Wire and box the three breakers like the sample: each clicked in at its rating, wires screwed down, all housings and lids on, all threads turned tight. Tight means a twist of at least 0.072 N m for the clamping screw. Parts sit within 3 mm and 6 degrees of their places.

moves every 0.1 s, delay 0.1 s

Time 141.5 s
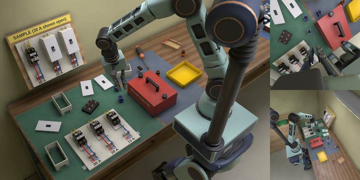C545 R491732497517599505595483527013e546612470

R529501561499512507500
R529501561499512507500
R529501562500512508500
R529501562500512508500
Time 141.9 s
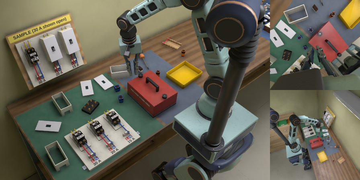C545 R502733520507600500599493512013e552611476

R530500562500512508500
R529500562501512508500
R529500562501512508500
R529499562501512507500
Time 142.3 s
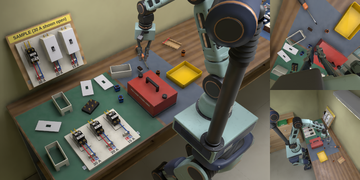C545 R514733547495600500600505494013e558612486

R529499562502512507500
R529499562503512508500
R529499562503512508500
R529499563503512508500
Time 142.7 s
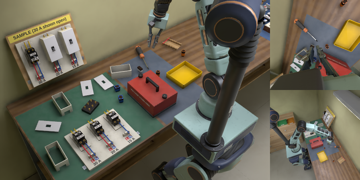C545 R527732575484599504596517476013e562617499

R530499563503513508500
R530500562504512508500
R528503562504512507500
R527508561504512507500
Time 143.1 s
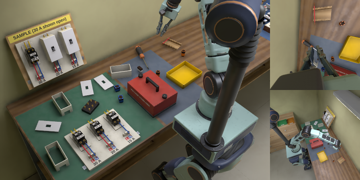C545 R540732602474596511587529460013e569626514

R526513559505512507500
R525520554505511506500
R522526548505510505500
R514531535504507504500
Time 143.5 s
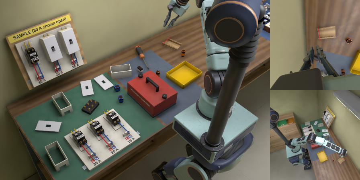C545 R553740629467592522575539447013e578645531

R508533522503504502500
R504533510502502501500
R500529503
R499521500
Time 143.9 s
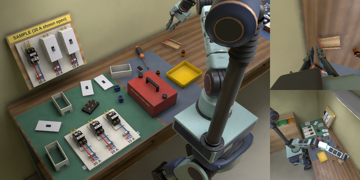C545 R556754635466591525572542445013e580655537

R499513500
R499506500
hold
hold
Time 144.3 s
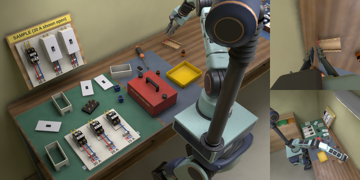C545 R556757635466590526572543445013e580657537

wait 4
R502505498
R503510496
R503517497
R501521499
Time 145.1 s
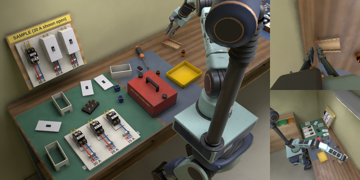C545 R556760634466591526572542445013e581658538

R499520501
R497514502
R497509502
R498505501
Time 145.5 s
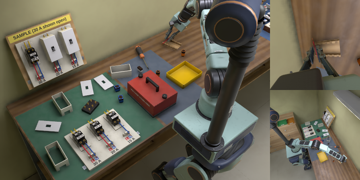C545 R556767634466591526572542445013e581662539

R499502501
hold
hold
hold
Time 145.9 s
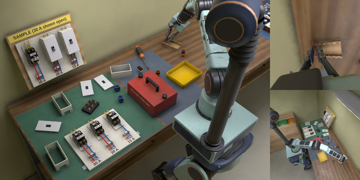C545 R556769635466591526572543445013e581663540

hold
R500500500500500500487
hold
hold
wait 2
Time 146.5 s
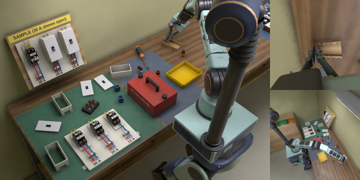C545 R556769635466591526572543445004e581663540

hold
hold
hold
R500497500
R500493500
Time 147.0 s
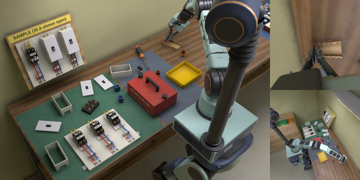C545 R556769635466591526572542445003e581663540

R500485500
R500477500
R500466499
R499458497499499500500
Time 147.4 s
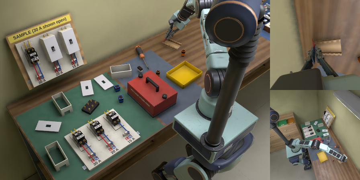C545 R556761635466590526572543445003e580657537

R497454491499498499500
R494456482498496497500
R488463468497493496500
R483470456496491495500
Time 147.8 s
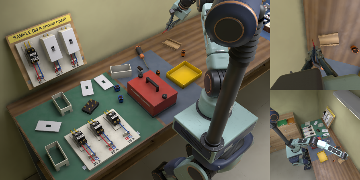C545 R554744631467591524574541447003e579647532

R480477447496489494500
R478484441495488493500
R477492438495487492500
R477496437495487492500
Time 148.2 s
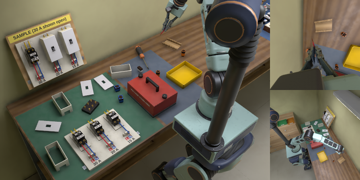C545 R545733606473595514586530459003e571627515

R476499436496487492500
R476501436496486491500
R476502437497486491500
R476502436497487491500
